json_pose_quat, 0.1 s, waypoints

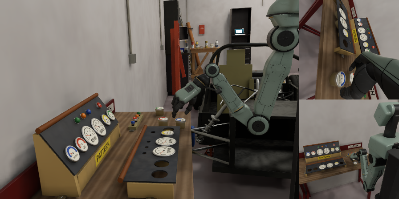R 533 -67 79, 29 -37 -88, 80 61 1, 42, tips 20 14 149, 19 98 150, 8 52 90, -13 49 79. Base. Camera 629 1192 450, 5 -97 -23, -100 -3 -5
{"arm": {"position": [0.533, -0.067, 0.079], "rotation": [0.216, 0.432, 0.869, -0.104], "gripper": 0.042, "thumb": [0.020, 0.014, 0.149], "index": [0.019, 0.098, 0.150], "middle": [0.008, 0.052, 0.090], "ring": [-0.013, 0.049, 0.079]}, "base": [0.000, 0.000, 0.000]}

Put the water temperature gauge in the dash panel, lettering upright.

{"arm": {"position": [0.533, -0.067, 0.077], "rotation": [0.220, 0.429, 0.869, -0.107], "index": [0.020, 0.098, 0.150], "middle": [0.008, 0.052, 0.088]}}
